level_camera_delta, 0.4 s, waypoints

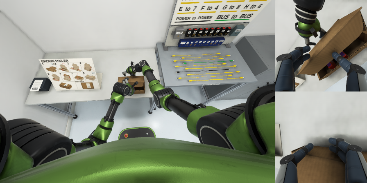R -92 837 566, -35 91 21, 94 33 13, 40, tips 0 -29 145, 12 28 146, -12 28 146. L -67 740 421, -4 61 79, 60 65 -46, 57, tips 0 38 146, 12 -36 146, -12 -37 146. Base. Camera 1678, 0 91 42, 100 0 0

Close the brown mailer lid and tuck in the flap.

R500501499500501500499t500500500i500501499m500500501 L496533506480501500498t500498500i500500500m500500500 B500500500
